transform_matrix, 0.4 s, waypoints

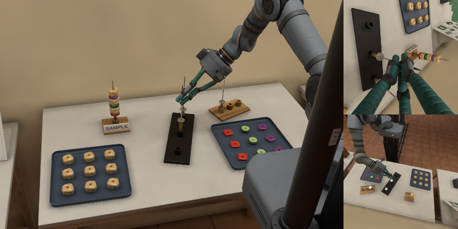R 629 207 174, 2 69 -72, -47 64 61, 7. Base. Camera -481 524 939, 79 -20 -58, -23 -97 2
matrix: -0.883 -0.469 0.019 0.629 -0.327 0.643 0.692 0.207 -0.337 0.605 -0.721 0.174; gripper: 0.007
base: 0.000 0.000 0.000

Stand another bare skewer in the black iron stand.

matrix: -0.883 -0.469 0.020 0.629 -0.326 0.643 0.693 0.207 -0.337 0.605 -0.721 0.170; gripper: 0.000
